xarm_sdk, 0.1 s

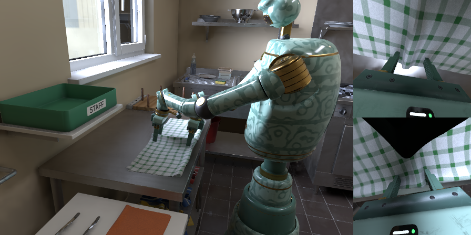R 403 -2 886, 17 1 -98, 0 -100 -1, 64. L 573 -3 886, 17 0 -98, 1 100 0, 64. Base. Camera 204 1117 1413, 22 -91 -34, -97 -24 3
right.set_servo_cartesian([403.2, -1.6, 885.6, -179.4, -10.0, -0.3])
right.set_gripper_position(493)
left.set_servo_cartesian([572.5, -3.2, 885.7, -180.0, 10.0, 179.7])
left.set_gripper_position(494)
base.move(0.0, 0.0, 0.0)

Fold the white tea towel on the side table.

right.set_servo_cartesian([403.6, -1.5, 883.0, -179.4, -10.0, -0.3])
left.set_servo_cartesian([572.8, -3.0, 882.2, -179.8, 9.9, 179.8])
